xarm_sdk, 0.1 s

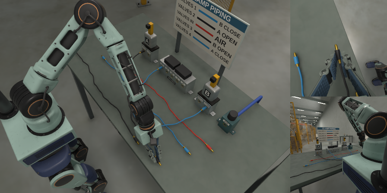R 332 -347 70, -3 -40 -92, -100 9 -1, 12. Base. Camera 79 -606 1008, 35 47 -81, 80 -59 0
arm.set_servo_cartesian([332.3, -346.8, 69.7, -179.5, -23.8, -95.1])
arm.set_gripper_position(76)
base.move(0.0, 0.0, 0.0)

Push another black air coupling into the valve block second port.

arm.set_servo_cartesian([345.4, -329.1, 105.7, -180.2, -23.9, -86.3])
arm.set_gripper_position(3)
